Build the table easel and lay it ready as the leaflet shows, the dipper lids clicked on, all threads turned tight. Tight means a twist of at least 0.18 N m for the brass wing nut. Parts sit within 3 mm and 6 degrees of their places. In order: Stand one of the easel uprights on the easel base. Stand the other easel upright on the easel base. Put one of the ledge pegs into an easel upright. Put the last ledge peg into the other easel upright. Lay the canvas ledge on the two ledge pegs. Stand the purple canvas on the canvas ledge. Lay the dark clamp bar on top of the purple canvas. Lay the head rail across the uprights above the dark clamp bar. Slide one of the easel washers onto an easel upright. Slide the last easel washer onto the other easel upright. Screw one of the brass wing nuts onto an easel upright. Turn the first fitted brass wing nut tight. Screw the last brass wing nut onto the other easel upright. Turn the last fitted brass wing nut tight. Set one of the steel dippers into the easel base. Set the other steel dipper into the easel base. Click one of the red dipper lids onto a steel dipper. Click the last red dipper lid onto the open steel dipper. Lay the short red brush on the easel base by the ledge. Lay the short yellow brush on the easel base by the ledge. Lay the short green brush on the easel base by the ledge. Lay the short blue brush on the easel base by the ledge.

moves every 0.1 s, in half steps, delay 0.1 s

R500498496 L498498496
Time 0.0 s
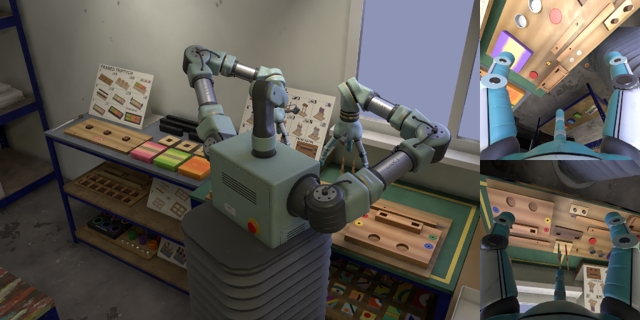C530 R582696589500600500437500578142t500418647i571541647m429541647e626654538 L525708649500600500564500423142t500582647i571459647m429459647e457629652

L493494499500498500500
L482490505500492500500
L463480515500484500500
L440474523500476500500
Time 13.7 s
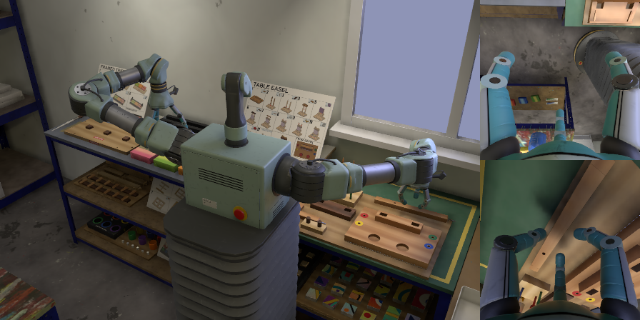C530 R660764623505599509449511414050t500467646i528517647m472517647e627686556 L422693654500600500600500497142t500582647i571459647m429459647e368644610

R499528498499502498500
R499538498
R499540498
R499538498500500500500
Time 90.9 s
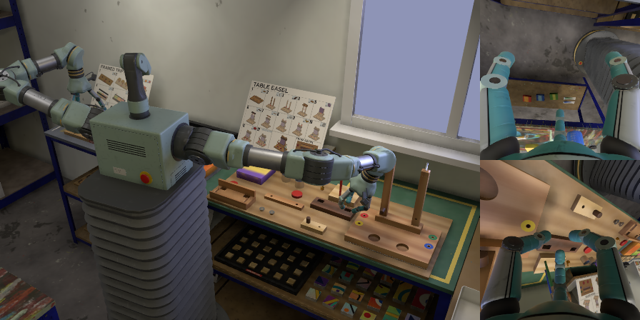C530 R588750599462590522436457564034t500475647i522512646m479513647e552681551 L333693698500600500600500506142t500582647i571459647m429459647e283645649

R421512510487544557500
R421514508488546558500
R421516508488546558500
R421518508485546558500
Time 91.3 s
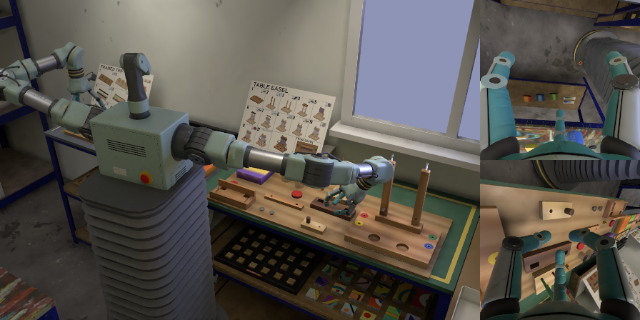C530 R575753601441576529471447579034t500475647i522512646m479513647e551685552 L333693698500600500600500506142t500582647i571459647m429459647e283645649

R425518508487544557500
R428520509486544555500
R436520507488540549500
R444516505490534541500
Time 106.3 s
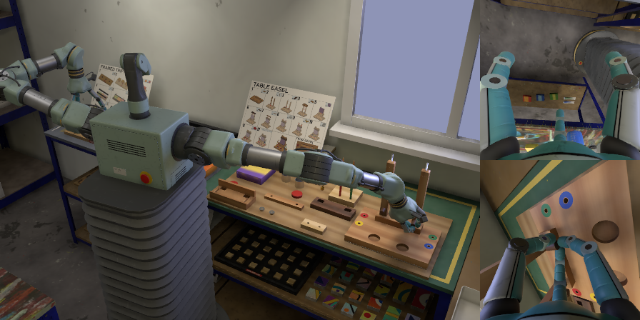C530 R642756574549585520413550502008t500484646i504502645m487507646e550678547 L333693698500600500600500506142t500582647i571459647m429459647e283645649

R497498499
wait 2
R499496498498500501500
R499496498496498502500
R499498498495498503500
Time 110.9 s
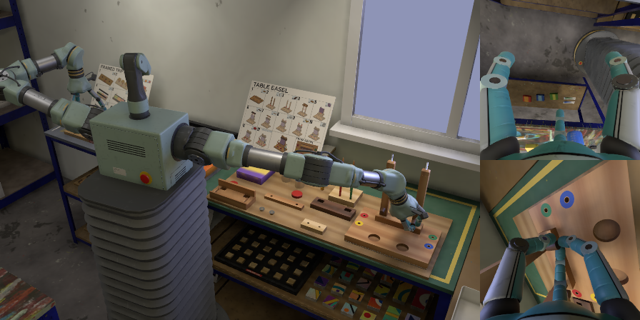C530 R642756576547587515412548499008t500484645i505503646m488508646e551682550 L333693697500600500600500506142t500582647i571459647m429459647e283645649

hold
hold
hold
hold
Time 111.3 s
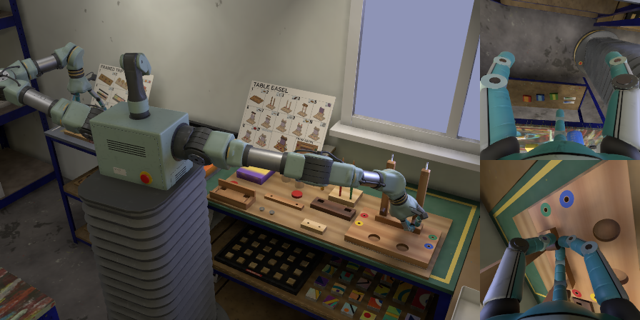C530 R642757576547587515412548499008t500484645i504502645m487508646e551681549 L333693698500600500600500506142t500582647i571459647m429459647e283645649

R497496499
R496496497
R494496494
R494496492
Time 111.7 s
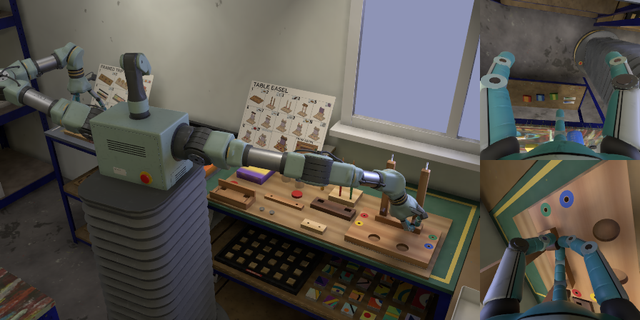C530 R642757576547587515412548499008t500484646i504502645m487507646e551680549 L333693698500600500600500506142t500582647i571459647m429459647e283645649

R494496492
R494496492
hold
hold
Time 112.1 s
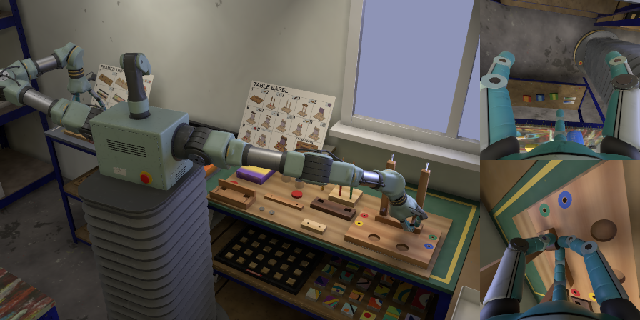C530 R641756575547587515412548499008t500484646i504502645m487507646e550679548 L333693698500600500600500506142t500582647i571459647m429459647e283645649

hold
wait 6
R499494498499500503500
R500494496
R501494497497500504500
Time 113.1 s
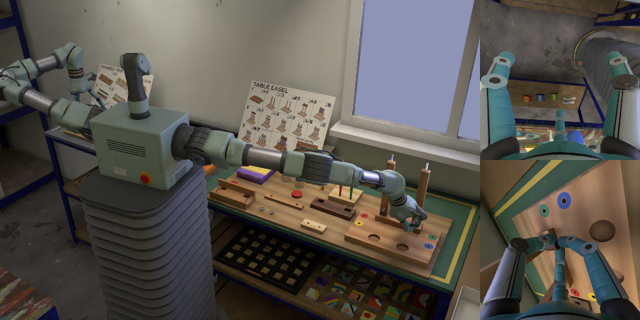C530 R641756575547587515412547499008t500484646i504502645m487507646e551680548 L333693698500600500600500506142t500582647i571459647m429459647e283645649

hold
R501496502
R502494504
R502494504
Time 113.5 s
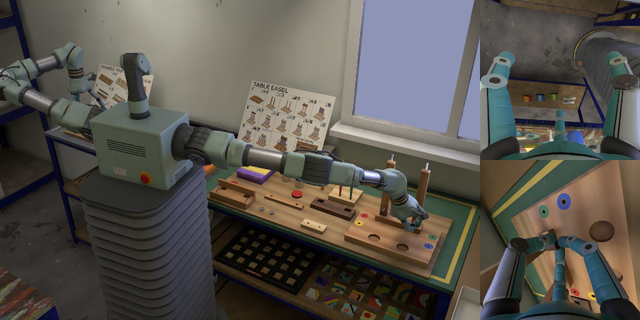C530 R642756574545588514411546499008t500484646i504502645m487507646e551681549 L333693698500600500600500506142t500582647i571459647m429459647e283645649

R502496504
R502496504
R504496507
R503496510
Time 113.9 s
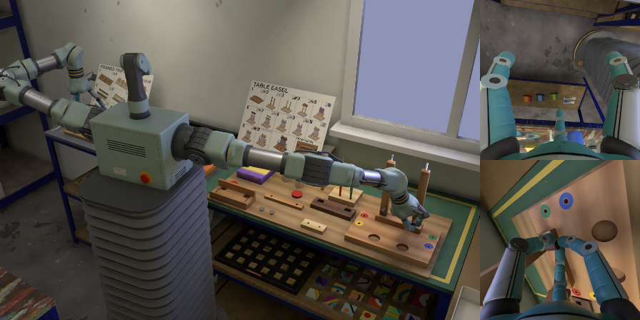C530 R642756575545588514411546499008t500484646i504502645m487507646e551682550 L333693698500600500600500506142t500582647i571459647m429459647e283645649

R504498512
R497496499
hold
hold
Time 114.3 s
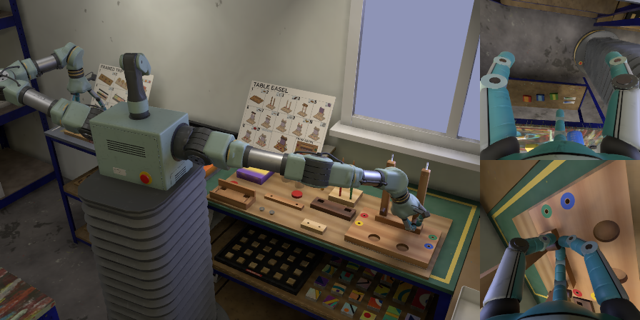C530 R643756575545588514411546499008t500484645i505503646m487508646e551682551 L333693697500600500600500506142t500582647i571459647m429459647e283645649

hold
R497496499
hold
hold
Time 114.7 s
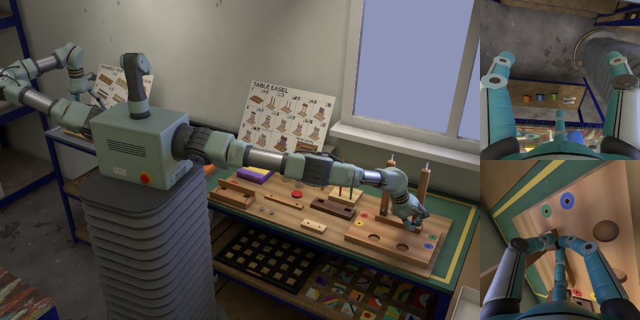C530 R643756575545588514411546499008t500484645i504502645m487508646e551682550 L333693698500600500600500506142t500582647i571459647m429459647e283645649

R496498497
hold
R493496495
R492496493
R493496490
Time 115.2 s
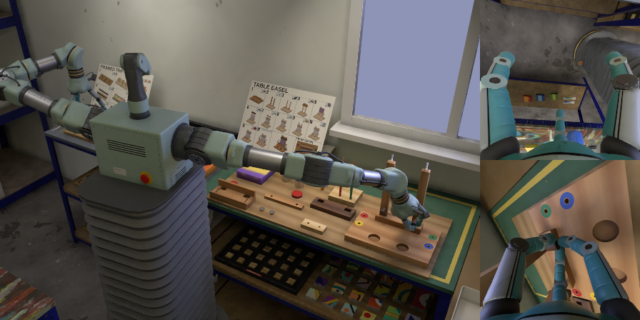C530 R642756575545588514411546499008t500484646i504502645m487507646e551681550 L333693698500600500600500506142t500582647i571459647m429459647e283645649

R494496492
hold
hold
hold
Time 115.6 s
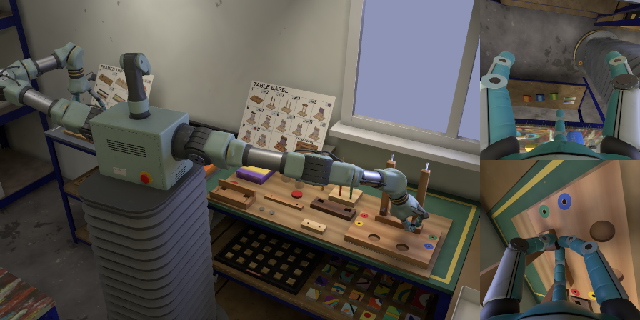C530 R642756574545588514411546499008t500484646i504502645m487507646e551680549 L333693698500600500600500506142t500582647i571459647m429459647e283645649

Rm506493497
hold
hold
R499496498498500501500
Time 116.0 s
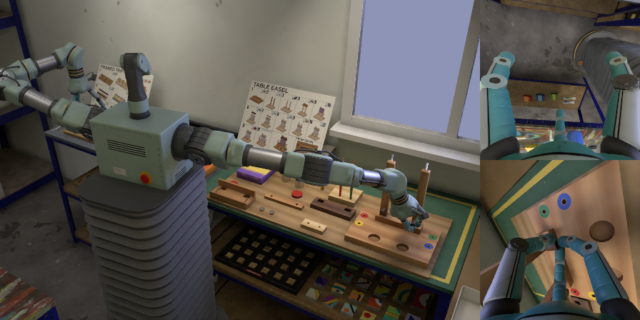C530 R642756574545588514411546499008t500484646i504502645m487507647e551680549 L333693698500600500600500506142t500582647i571459647m429459647e283645649

R499498498496502502500
R498500501
R498500501496502502500
R498498501
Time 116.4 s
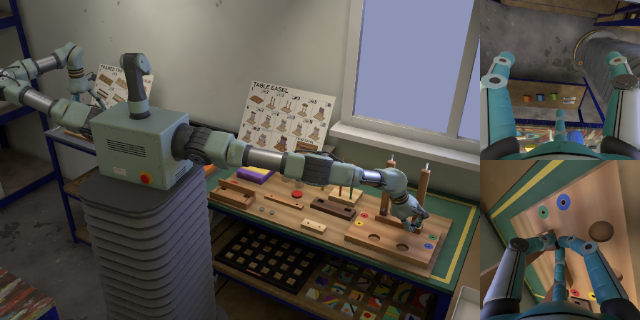C530 R642756574545589512411545499008t500484646i504502645m487507647e551681550 L333693698500600500600500506142t500582647i571459647m429459647e283645649

R499498503
R500496504
R501496506
R503496505
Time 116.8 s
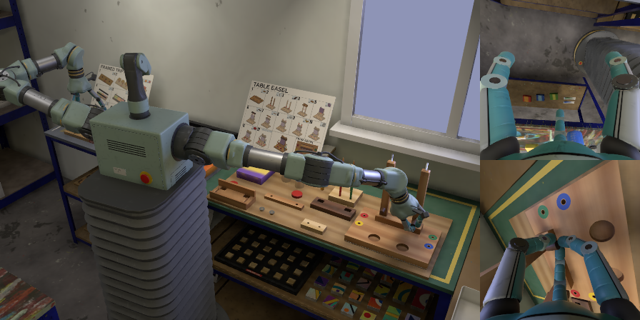C530 R642756575544589511411545498008t500484646i504502645m487507647e551682551 L333693698500600500600500506142t500582647i571459647m429459647e283645649

R504496507
R504496507
R505496509
R505498513
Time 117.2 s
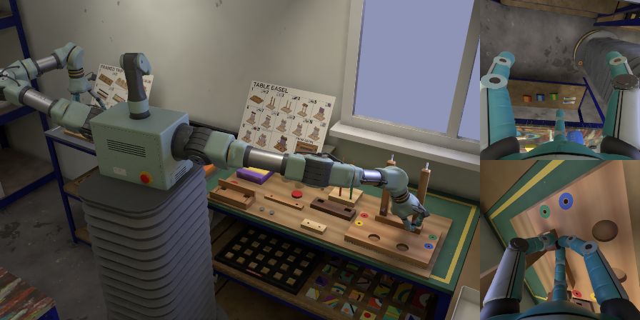C530 R643756576544589511410545498008t500484645i505502646m488508647e552684552 L333693698500600500600500506142t500582647i571459647m429459647e283645649

R497498499
R494498497
Ri495497497
hold
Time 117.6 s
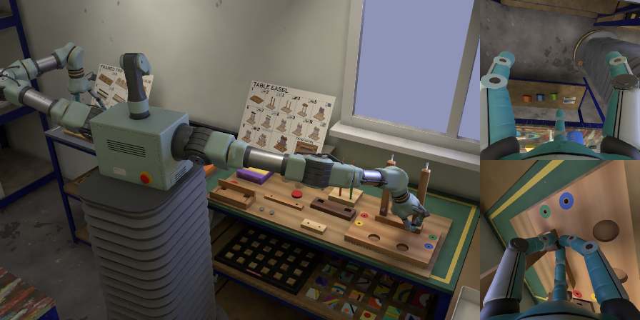C530 R643756576544589511411545498008t500484645i506503646m488508647e552684552 L333693698500600500600500506142t500582647i571459647m429459647e283645649

hold
hold
R496496497
R495496496
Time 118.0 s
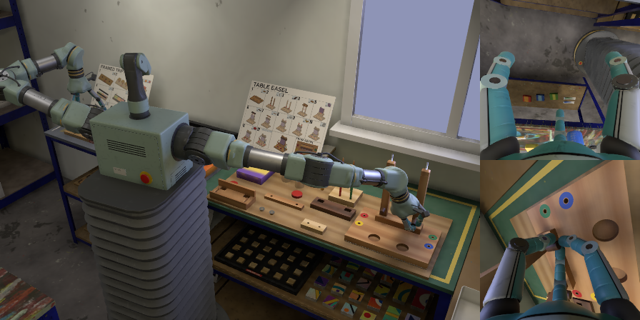C530 R643756576544589512411545498008t500484646i505503646m488507647e551683552 L333693698500600500600500506142t500582647i571459647m429459647e283645649

R494496494
R493496490
R493496490
R494496492
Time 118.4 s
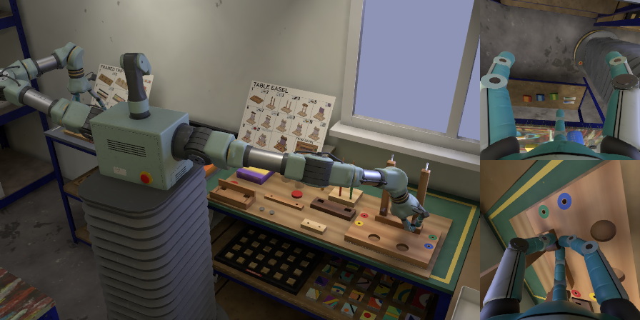C530 R642756575544589511411545498008t500484646i505503646m488507647e551682550 L333693698500600500600500506142t500582647i571459647m429459647e283645649

hold
hold
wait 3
R497496499498500501500
R497496499496502502500
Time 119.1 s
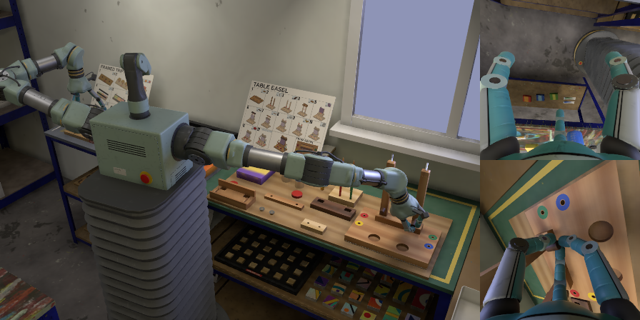C530 R642756574544589511411545498008t500484646i505503646m488507647e551682550 L333693698500600500600500506142t500582647i571459647m429459647e283645649

R499496498495502503500
R500496500495504503500
R500496500493504504500t501505498m506493495
R501494502
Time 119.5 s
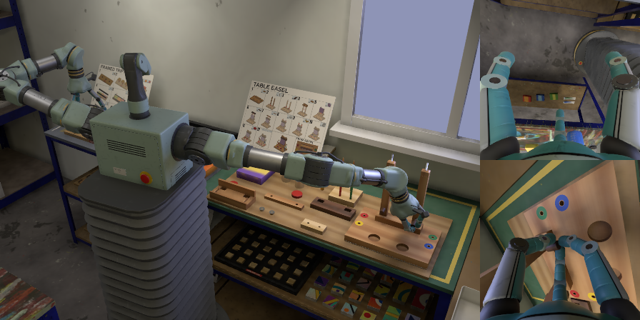C530 R642756574543590508410543498008t500484646i505503646m488507647e552683552 L333693698500600500600500506142t500582647i571459647m429459647e283645649

R501494502496502502500
R499496503
R500496504
R502496504
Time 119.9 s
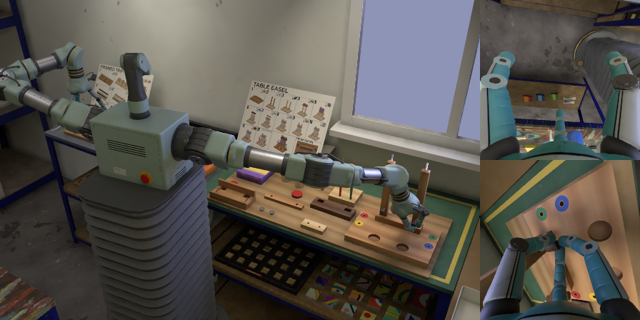C530 R642756575542591506409542499008t500484646i505502645m488507646e552685553 L333693698500600500600500506142t500582647i571459647m429459647e283645649

R503496505
R503498505
R503498510
R503496510
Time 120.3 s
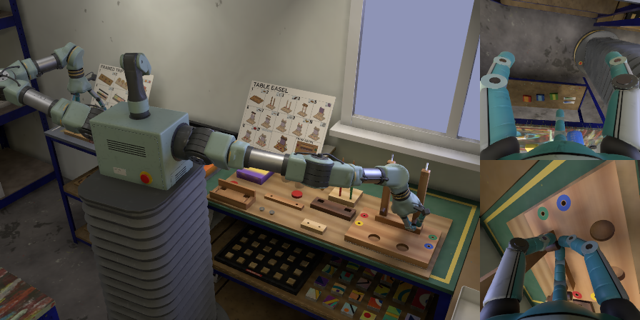C530 R643756576542591506409542499008t500484646i505502645m488507646e552686555 L333693698500600500600500506142t500582647i571459647m429459647e283645649

R504496512500500500500t501505498m506494497
R496496497
hold
hold
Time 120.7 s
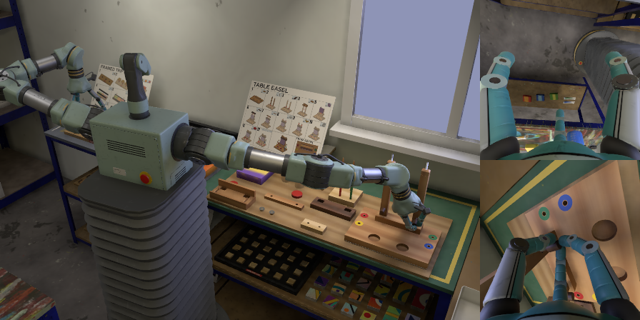C530 R643756576541591506409542499008t500484646i506503646m488508646e552686555 L333693697500600500600500506142t500582647i571459647m429459647e283645649

hold
R497496499
hold
R497496499
R496496497
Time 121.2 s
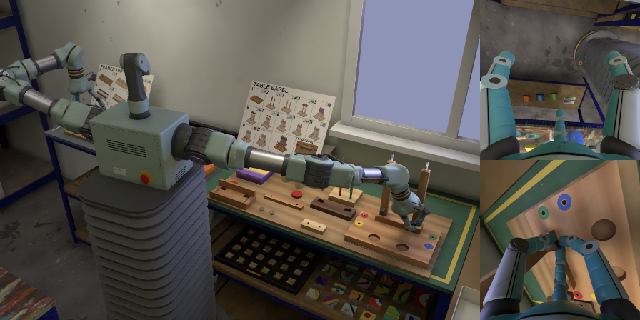C530 R643756576541591506409542499008t500484646i505503646m488508646e552686555 L333693698500600500600500506142t500582647i571459647m429459647e283645649

R495496496
R494496492
R493496490
hold
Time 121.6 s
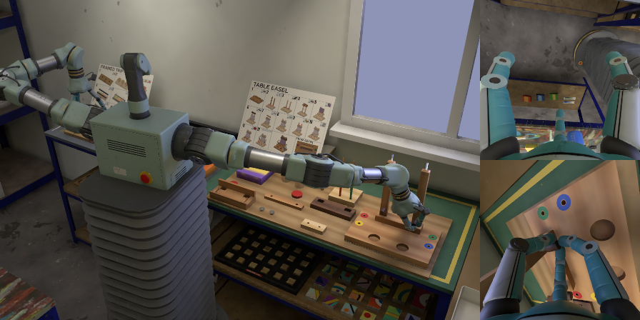C530 R643756575542591506409542499008t500484646i505502646m488508646e552685554 L333693698500600500600500506142t500582647i571459647m429459647e283645649

R494498494
hold
R496496497
hold
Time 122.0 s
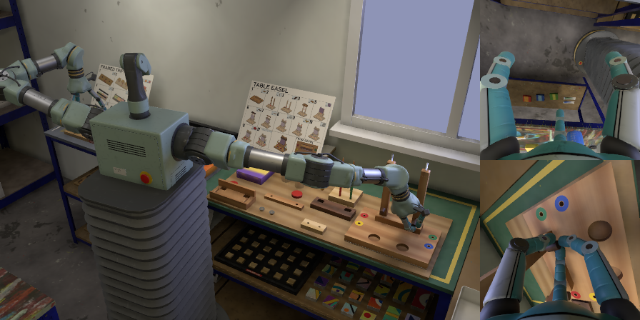C530 R642756574541591506409542499008t500484646i505502646m488508646e552685553 L333693698500600500600500506142t500582647i571459647m429459647e283645649

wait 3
R497496499498502501500
R496496500498504501500
R496496502496506502500
R495496503496506502500
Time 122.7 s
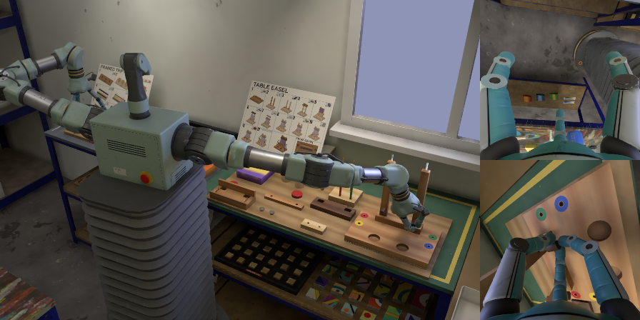C530 R642756574541591505409541499008t500484646i505502646m488508646e552685554 L333693698500600500600500506142t500582647i571459647m429459647e283645649

R497496504
R497496504
R500496504
R500496504
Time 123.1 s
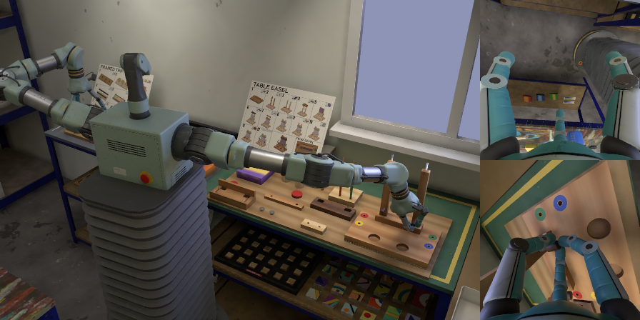C530 R642756575540591502409540501008t500484646i505502646m488508646e552685555 L333693698500600500600500506142t500582647i571459647m429459647e283645649

R503496505
R504496507
R505496509
R503496510
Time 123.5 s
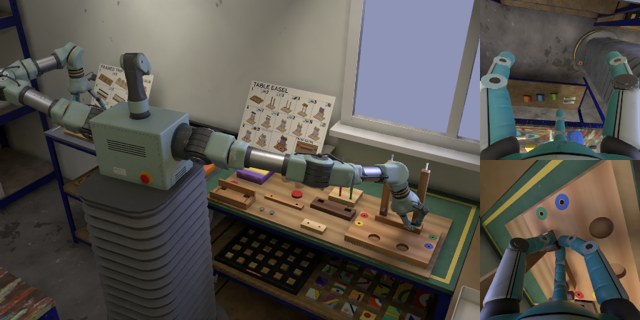C530 R643756576540591502408540501008t500484646i505502646m488508646e553687557 L333693698500600500600500506142t500582647i571459647m429459647e283645649

R505496513
R496496497t501505498i496499498m504492497
hold
hold
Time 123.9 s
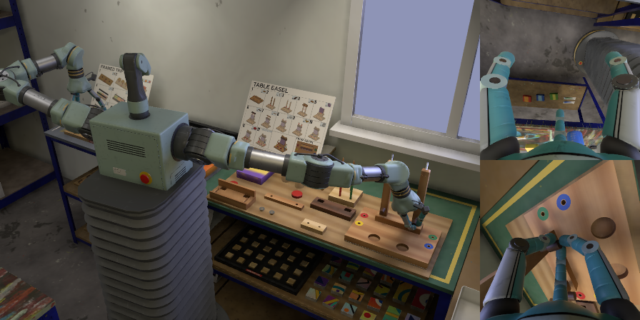C530 R643756576540592502408540501009t500484646i506503646m489508646e553687557 L333693698500600500600500506142t500582647i571459647m429459647e283645649

hold
R497496499
hold
hold
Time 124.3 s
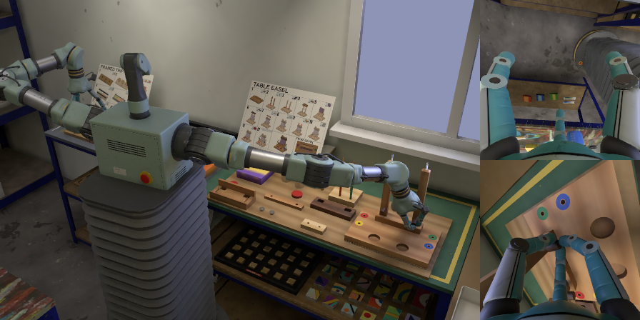C530 R643756576540591502409540501009t500484646i506503646m488508646e553687556 L333693698500600500600500506142t500582647i571459647m429459647e283645649

R496498500
R494498497
R492496493
R493496490
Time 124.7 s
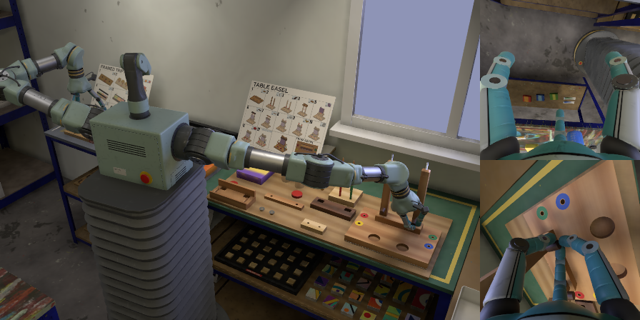C530 R642756576540591503409540501009t500483646i505503646m488507646e552686556 L333693698500600500600500506142t500582647i571459647m429459647e283645649

R493496490
hold
hold
hold
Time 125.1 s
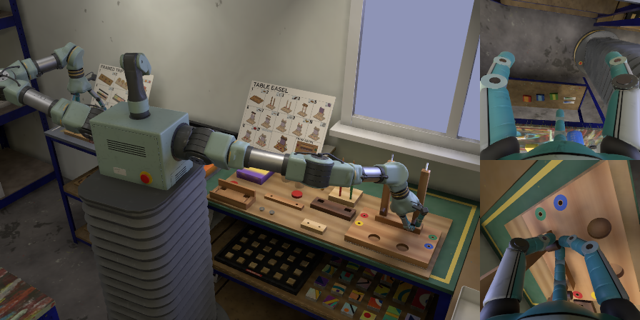C530 R642756575540591502409540501008t500483646i505503646m488507646e552685554 L333693698500600500600500506142t500582647i571459647m429459647e283645649

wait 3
R498496496498502501500t501506498i497498498m505494497
R498496496495502503500
R497496499493502504500
R498496501491500505500
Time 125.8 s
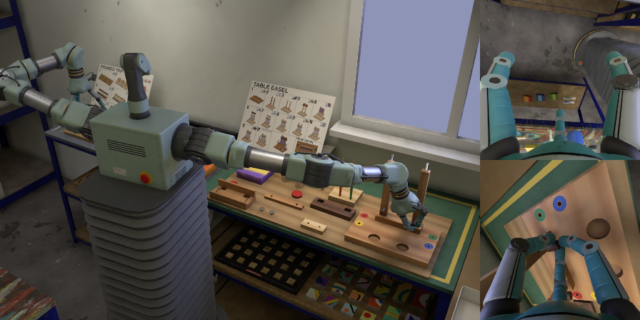C530 R642756575539592501408539501008t500483646i505503645m488507647e552686556 L333693698500600500600500506142t500582647i571459647m429459647e283645649

R498496501491500505500
R500496500494500506500
hold
hold
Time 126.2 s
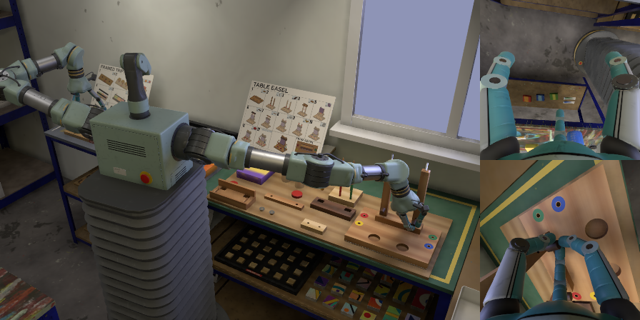C530 R642756575537593497407537499008t500483646i505503645m488507647e553688559 L333693698500600500600500506142t500582647i571459647m429459647e283645649

hold
hold
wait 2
R497496499501496497500
R497496499503494496500
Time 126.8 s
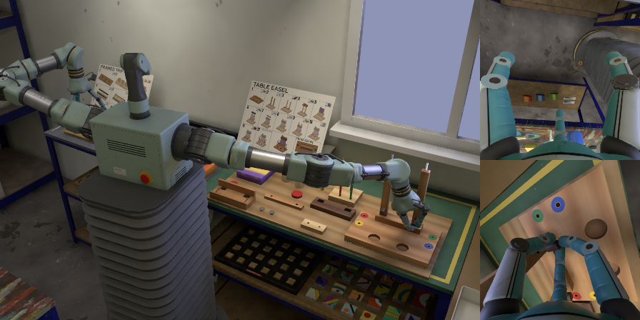C530 R642756575536593497407536499008t500483646i505503645m488507647e553688560 L333693698500600500600500506142t500582647i571459647m429459647e283645649

hold
R497496499504496498500
R499498503
hold
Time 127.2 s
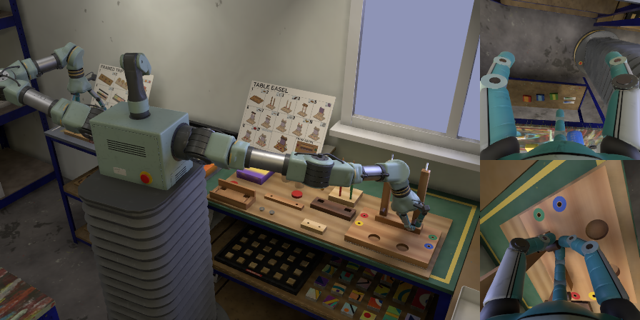C530 R642756575538593499407538497008t500483646i505503645m488507647e553687558 L333693698500600500600500506142t500582647i571459647m429459647e283645649

R501496506
R501496506
R502496508
R505496509
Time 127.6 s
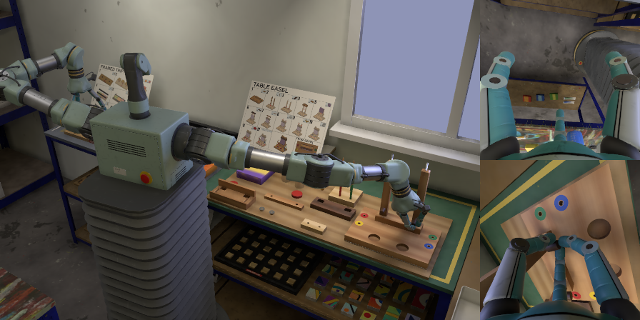C530 R642756576538593499407538497008t500483646i505503645m488507647e553688559 L333693698500600500600500506142t500582647i571459647m429459647e283645649

R506496511m506495496
R497496499
hold
hold
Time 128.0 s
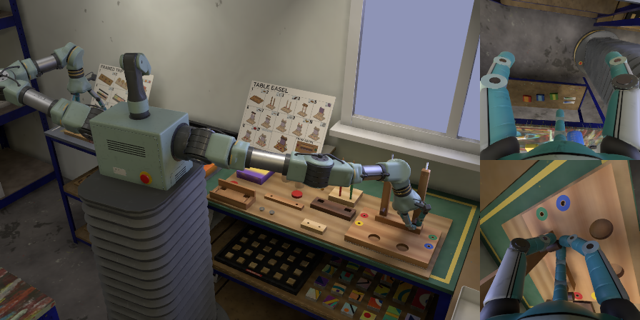C530 R643756576538593499407538497008t500484646i506503646m489508646e553688560 L333693698500600500600500506142t500582647i571459647m429459647e283645649

hold
hold
hold
hold
hold
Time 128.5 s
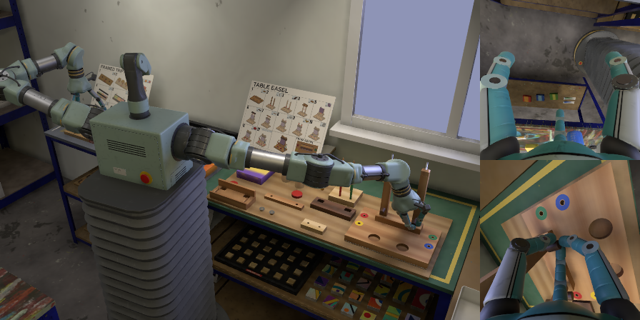C530 R643756576538593499407538497008t500484646i505503646m488508646e553688560 L333693698500600500600500506142t500582647i571459647m429459647e283645649

R496498497
R494498494
R493496490
R493496490m504494497
R494496492
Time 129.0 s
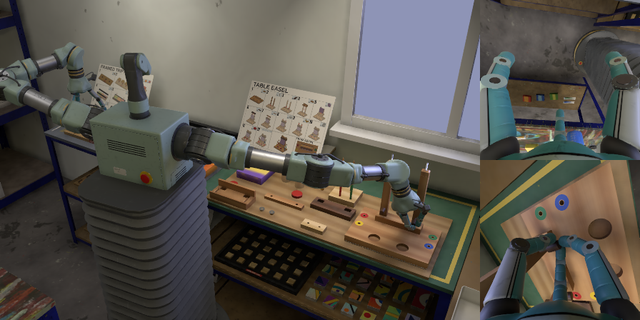C530 R642756576538593500407538497008t500484646i505503645m488508646e553687558 L333693698500600500600500506142t500582647i571459647m429459647e283645649

hold
R496496497
hold
hold
hold
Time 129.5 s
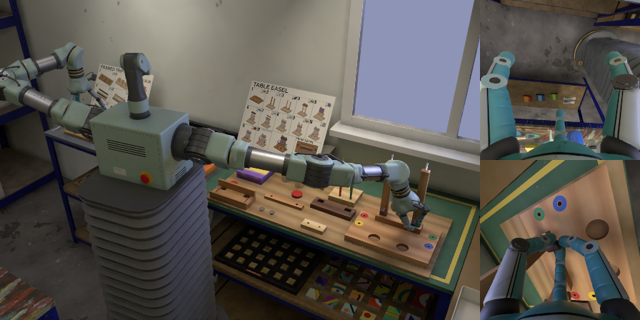C530 R642756575538593499407538497008t500484646i505503645m488508646e553687557 L333693698500600500600500506142t500582647i571459647m429459647e283645649

R497496499500502500500
R497494499498504501500
R497494499496506502500
R497494499496508502500
R496494500496508502500
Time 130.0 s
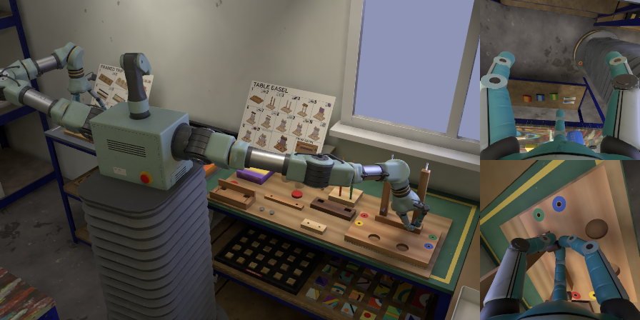C530 R642756575537593497407537499008t500484646i505503645m488508646e553687559 L333693698500600500600500506142t500582647i571459647m429459647e283645649

R496494502496506502500
hold
R499496503498502501500
R502496504
